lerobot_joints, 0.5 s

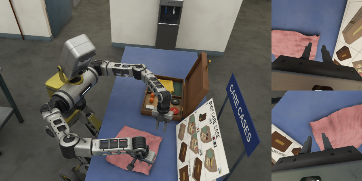R joints 103 33 -100 63 111 -81 -62, 585 -195 85, 9 25 -96, -100 0 -10, 34. L joints 98 12 -91 54 102 -82 -48, 586 30 87, 10 -24 -96, 99 0 10, 34. Torso joints 281. Base. Camera 744 -717 1037, -30 69 -66, 91 42 3
{"right_j1.pos": 103.1, "right_j2.pos": 33.1, "right_j3.pos": -100.2, "right_j4.pos": 62.8, "right_j5.pos": 111.0, "right_j6.pos": -80.7, "right_j7.pos": -62.3, "right_grip.pos": 31, "left_j1.pos": 98.4, "left_j2.pos": 11.5, "left_j3.pos": -90.7, "left_j4.pos": 54.4, "left_j5.pos": 102.5, "left_j6.pos": -81.7, "left_j7.pos": -47.7, "left_grip.pos": 31, "t1.pos": 280.9, "forward.pos": 0.0, "left.pos": 0.0, "turn_left.pos": 0.0}

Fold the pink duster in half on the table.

{"right_j1.pos": 104.4, "right_j2.pos": 32.8, "right_j3.pos": -99.7, "right_j4.pos": 62.4, "right_j5.pos": 111.4, "right_j6.pos": -82.4, "right_j7.pos": -62.1, "right_grip.pos": 31, "left_j1.pos": 100.0, "left_j2.pos": 11.4, "left_j3.pos": -90.8, "left_j4.pos": 54.1, "left_j5.pos": 103.6, "left_j6.pos": -82.8, "left_j7.pos": -47.6, "left_grip.pos": 31, "t1.pos": 281.0, "forward.pos": 0.0, "left.pos": 0.0, "turn_left.pos": 0.0}
